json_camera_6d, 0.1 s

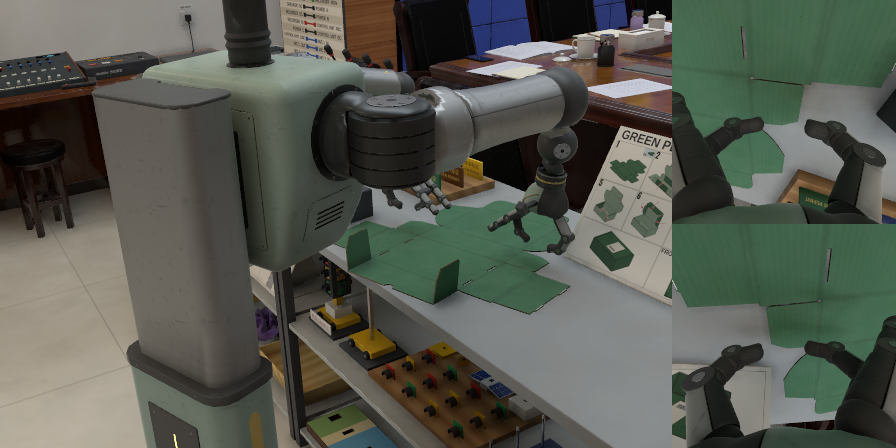R 426 48 1622, -4 88 47, -70 -36 61, 43, tips 0 -31 129, 23 103 129, 0 29 130, -23 103 129. L 177 -36 1863, 17 95 28, -68 -9 73, 42, tips 0 31 129, 23 -103 129, 0 -29 130, -23 -103 129. Base. Camera 738, -7 -92 -38
{"right": {"position": [0.426, 0.048, 1.622], "rotation": [-0.709, 0.309, -0.635, -0.704, -0.363, 0.610], "gripper": 0.043, "thumb": [0.000, -0.031, 0.129], "index": [0.023, 0.103, 0.129], "middle": [0.000, 0.029, 0.130], "ring": [-0.023, 0.103, 0.129]}, "left": {"position": [0.177, -0.036, 1.863], "rotation": [-0.716, 0.312, -0.625, -0.678, -0.093, 0.729], "gripper": 0.042, "thumb": [0.000, 0.031, 0.129], "index": [0.023, -0.103, 0.129], "middle": [0.000, -0.029, 0.130], "ring": [-0.023, -0.103, 0.129]}, "base": [0.000, 0.000, 0.000]}

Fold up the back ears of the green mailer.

{"right": {"position": [0.427, 0.051, 1.625], "rotation": [-0.709, 0.312, -0.632, -0.704, -0.361, 0.611], "gripper": 0.043, "thumb": [0.000, -0.031, 0.129], "index": [0.023, 0.102, 0.129], "middle": [0.000, 0.029, 0.131], "ring": [-0.023, 0.102, 0.129]}, "left": {"position": [0.180, -0.034, 1.867], "rotation": [-0.717, 0.317, -0.621, -0.676, -0.096, 0.731], "gripper": 0.043, "thumb": [0.000, 0.031, 0.129], "index": [0.023, -0.102, 0.129], "middle": [0.000, -0.029, 0.131], "ring": [-0.023, -0.102, 0.129]}, "base": [0.000, 0.000, 0.000]}
